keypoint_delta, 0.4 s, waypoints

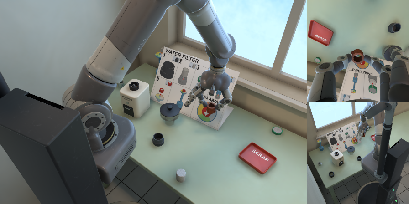R 219 767 813, 0 100 0, -93 0 37, 32, tips 0 -29 175, 30 99 175, 0 27 178, -30 100 175. Base. Camera 993, -2 68 74, 100 4 0

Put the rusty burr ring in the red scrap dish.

R637522414486500500519501501t500506498i500500500m500489497r500500500 B500500500
